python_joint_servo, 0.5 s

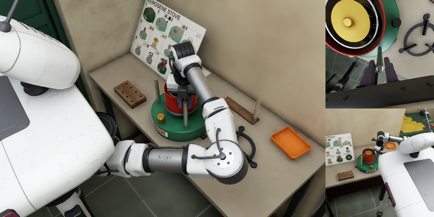R joints 56 101 -70 128 -69 99 31, 587 61 986, 0 0 -100, 69 -72 0, 22. Torso joints 580. Base. Camera 152 -546 1773, 34 59 -73, 82 -56 -8
arm.servo_j([0.979, 1.764, -1.218, 2.226, -1.201, 1.720, 0.546])
arm.gripper.move(0.022)
torso.move(0.580)
base.move(0.000, 0.000, 0.000)

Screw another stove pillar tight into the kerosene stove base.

arm.servo_j([0.979, 1.765, -1.219, 2.225, -1.201, 1.719, 0.552])
arm.gripper.move(0.006)
